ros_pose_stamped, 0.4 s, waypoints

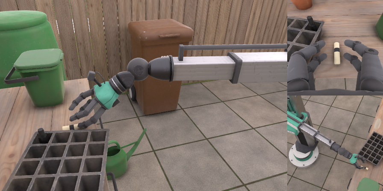R 255 1007 57, 0 84 -54, 100 0 0, 43, tips 18 -30 146, 18 29 147, -18 29 147, -18 -29 147. Camera -356 969 471, 82 -25 -51, -29 -96 0
pose: {position: {x: 0.2547, y: 1.0068, z: 0.0574}, orientation: {x: -0.619, y: -0.623, z: -0.338, w: 0.338}}
gripper: {position: 0.0429}
thumb: {thumb_x: 0.0184, thumb_y: -0.0298, thumb_z: 0.1464}
index: {index_x: 0.0184, index_y: 0.0292, index_z: 0.1467}
middle: {middle_x: -0.0184, middle_y: 0.0292, middle_z: 0.1467}
ring: {ring_x: -0.0184, ring_y: -0.0292, ring_z: 0.1467}

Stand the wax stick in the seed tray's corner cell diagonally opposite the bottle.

pose: {position: {x: 0.2605, y: 1.0025, z: 0.0305}, orientation: {x: -0.643, y: -0.642, z: -0.295, w: 0.294}}
gripper: {position: 0.0427}
thumb: {thumb_x: 0.0184, thumb_y: -0.0300, thumb_z: 0.1464}
index: {index_x: 0.0184, index_y: 0.0295, index_z: 0.1468}
middle: {middle_x: -0.0184, middle_y: 0.0295, middle_z: 0.1468}
ring: {ring_x: -0.0184, ring_y: -0.0295, ring_z: 0.1468}
